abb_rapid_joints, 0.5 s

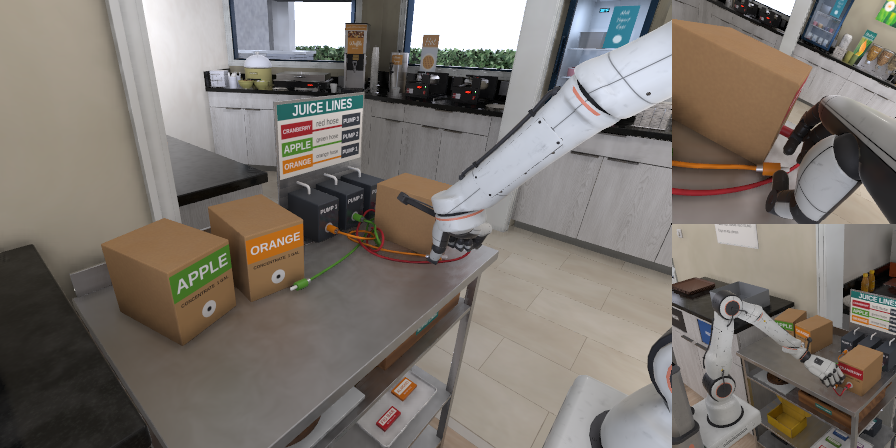R joints 13 10 131 -99 48 134, 540 -266 33, 28 -20 -94, 8 -97 23, 14, tips 24 42 155, 24 92 156, 9 61 105, -14 57 94, -31 55 84. Torso joints 466. Base. Camera 172 521 504, 62 -66 -44, -72 -69 2
MoveAbsJ [13.4,9.9,131.3,-98.7,47.9,133.9], vmax, fine, tool0;
g_MoveTo 13.6;
Set_thumb [24.2,41.7,154.7];
Set_index [24.4,91.9,156.5];
Set_middle [9.1,61.3,104.7];
Set_ring [-13.7,57.2,94.0];
Set_little [-30.5,55.1,84.4];
Set_torso [466.2];
Set_base [0.0,0.0,0.0];

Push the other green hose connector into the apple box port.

MoveAbsJ [13.5,14.8,130.0,-102.9,47.6,139.5], vmax, fine, tool0;
g_MoveTo 13.9;
Set_thumb [24.3,41.8,154.7];
Set_index [23.6,92.4,156.1];
Set_middle [9.1,61.5,105.1];
Set_ring [-13.8,57.2,94.2];
Set_little [-30.2,55.1,84.4];
Set_base [0.0,0.1,0.0];
